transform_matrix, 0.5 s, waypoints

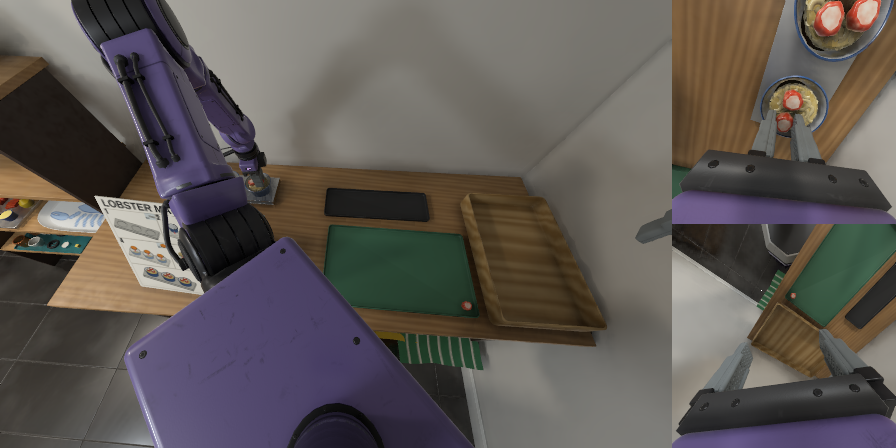R 468 -160 1278, 0 0 -100, 0 100 0, 94. L 242 631 900, 0 0 -100, 58 81 0, 23. Base. Head 49 60. Camera 94 50 1517, 33 37 -87, 75 -66 0
right matrix: -1.000 -0.002 0.001 0.468 -0.002 1.000 0.001 -0.160 -0.001 0.001 -1.000 1.278; gripper: 0.094
left matrix: -0.813 0.583 -0.002 0.242 0.583 0.813 -0.004 0.631 -0.001 -0.004 -1.000 0.900; gripper: 0.023
base: 0.000 0.000 0.000
head: 0.849 1.050

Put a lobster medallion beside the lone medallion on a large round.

right matrix: -1.000 -0.001 0.001 0.467 -0.001 1.000 0.000 -0.160 -0.001 0.000 -1.000 1.278
left matrix: -0.811 0.585 -0.004 0.242 0.585 0.811 0.001 0.632 0.004 -0.002 -1.000 0.895; gripper: 0.038
head: 0.846 1.049
